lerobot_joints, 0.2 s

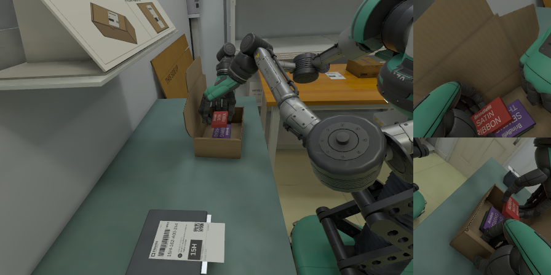R joints 43 43 -20 92 86 -93 -65, 506 -231 834, 3 3 -100, 4 100 3, 3, tips 16 40 122, 24 59 125, 4 59 124, -13 58 121, -27 58 109. L joints 74 4 -66 91 28 -96 64, 533 -101 890, -2 0 -100, -100 6 2, 40, tips 15 -17 124, 21 -72 125, 4 -72 125, -12 -72 122, -27 -86 110. Torso joints 196. Base. Camera 496 498 1201, 11 -84 -54, -99 -9 -7
{"right_j1.pos": 42.5, "right_j2.pos": 42.8, "right_j3.pos": -19.8, "right_j4.pos": 92.2, "right_j5.pos": 85.7, "right_j6.pos": -92.5, "right_j7.pos": -64.5, "right_grip.pos": 4, "right_thumb_x.pos": 16.1, "right_thumb_y.pos": 40.1, "right_thumb_z.pos": 122.4, "right_index_x.pos": 24.4, "right_index_y.pos": 58.6, "right_index_z.pos": 124.6, "right_middle_x.pos": 4.1, "right_middle_y.pos": 58.5, "right_middle_z.pos": 123.8, "right_ring_x.pos": -13.0, "right_ring_y.pos": 58.1, "right_ring_z.pos": 121.0, "right_little_x.pos": -27.3, "right_little_y.pos": 57.7, "right_little_z.pos": 108.7, "left_j1.pos": 73.8, "left_j2.pos": 4.5, "left_j3.pos": -65.9, "left_j4.pos": 91.0, "left_j5.pos": 27.7, "left_j6.pos": -96.1, "left_j7.pos": 64.0, "left_grip.pos": 41, "left_thumb_x.pos": 14.6, "left_thumb_y.pos": -17.3, "left_thumb_z.pos": 124.2, "left_index_x.pos": 21.5, "left_index_y.pos": -72.0, "left_index_z.pos": 125.1, "left_middle_x.pos": 4.5, "left_middle_y.pos": -72.2, "left_middle_z.pos": 125.2, "left_ring_x.pos": -11.9, "left_ring_y.pos": -72.0, "left_ring_z.pos": 121.7, "left_little_x.pos": -26.9, "left_little_y.pos": -86.4, "left_little_z.pos": 110.0, "t1.pos": 196.2, "forward.pos": 0.0, "left.pos": 0.0, "turn_left.pos": 0.0}

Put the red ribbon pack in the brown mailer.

{"right_j1.pos": 42.5, "right_j2.pos": 42.7, "right_j3.pos": -19.8, "right_j4.pos": 92.1, "right_j5.pos": 85.7, "right_j6.pos": -92.5, "right_j7.pos": -64.6, "right_grip.pos": 0, "right_thumb_x.pos": 17.7, "right_thumb_y.pos": 67.2, "right_thumb_z.pos": 108.5, "right_index_x.pos": 20.3, "right_index_y.pos": 39.8, "right_index_z.pos": 115.7, "right_middle_x.pos": 4.4, "right_middle_y.pos": 52.1, "right_middle_z.pos": 121.1, "right_ring_x.pos": -12.6, "right_ring_y.pos": 55.4, "right_ring_z.pos": 120.0, "right_little_x.pos": -26.9, "right_little_y.pos": 56.9, "right_little_z.pos": 108.4, "left_j1.pos": 72.3, "left_j2.pos": 1.8, "left_j3.pos": -67.9, "left_j4.pos": 87.2, "left_j5.pos": 25.2, "left_j6.pos": -93.1, "left_j7.pos": 65.3, "left_grip.pos": 26, "left_thumb_x.pos": 15.0, "left_thumb_y.pos": -34.4, "left_thumb_z.pos": 121.2, "left_index_x.pos": 21.1, "left_index_y.pos": -62.5, "left_index_z.pos": 123.1, "left_middle_x.pos": 4.6, "left_middle_y.pos": -67.7, "left_middle_z.pos": 124.1, "left_ring_x.pos": -11.7, "left_ring_y.pos": -69.3, "left_ring_z.pos": 121.3, "left_little_x.pos": -27.7, "left_little_y.pos": -89.9, "left_little_z.pos": 108.6, "t1.pos": 196.2, "forward.pos": 0.1, "left.pos": 0.2, "turn_left.pos": 0.0}
